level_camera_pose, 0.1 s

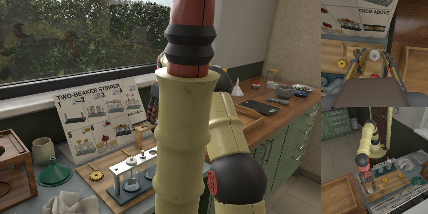R -6 461 1007, -16 98 13, 64 0 77, 50. Base. Camera 601, 1 38 93, 100 -4 0
R499615502484598513564500577050 B500500500

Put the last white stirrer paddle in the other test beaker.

R498616502484598513564500577050
